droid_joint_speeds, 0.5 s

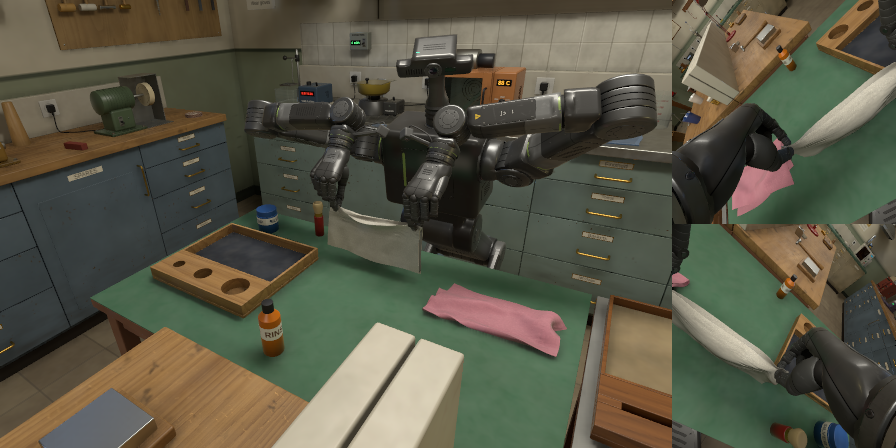R joints 124 43 -83 132 -98 92 -96, 405 -109 139, -1 0 -100, 100 8 -1, 0, tips 15 38 123, 17 53 124, 6 45 62, -10 43 56, -22 42 51. L joints -32 139 70 131 89 -71 83, 410 105 139, 0 0 -100, -99 11 0, 0, tips 15 -37 124, 17 -52 123, 7 -45 62, -11 -43 56, -22 -42 51. Torso joints 171. Base. Camera 1175 433 556, -73 -52 -45, -56 83 -5

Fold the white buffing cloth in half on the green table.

[-0.33, -0.01, -0.23, -0.20, -0.48, -0.25, -0.14, 1.00, 0.000, 0.000, 0.000, 0.000, 0.000, 0.000, 0.000, 0.000, 0.000, 0.000, 0.000, 0.000, 0.000, 0.000, 0.000, -0.37, 0.10, -0.23, -0.20, -0.47, 0.23, 0.03, 1.00, 0.000, 0.000, 0.000, 0.000, 0.000, 0.000, 0.000, 0.000, 0.000, 0.000, 0.000, 0.000, 0.000, 0.000, 0.000, -0.001, 0.000, 0.000, 0.000]
